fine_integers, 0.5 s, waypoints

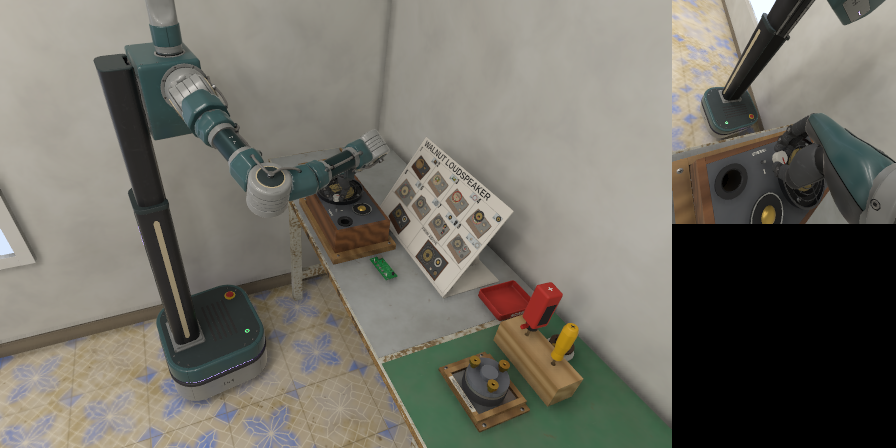R 390 -339 155, 10 6 -99, -56 83 0, 13, tips 15 31 124, 24 58 125, 7 61 125, -11 43 56, -22 42 51. Base. Camera -160 -1270 898, 40 68 -62, 87 -49 3
39043,-33923,15486,-8785,28982,476,1347,1475,3095,12397,2438,5794,12526,667,6089,12474,-1056,4332,5565,-2201,4167,5074,0,0,0

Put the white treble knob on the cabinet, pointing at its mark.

38803,-34618,13772,-9343,28886,369,0,1601,4483,11990,2253,5034,12254,599,5438,12223,-1078,4366,5541,-2140,4123,5115,-9,-7,0
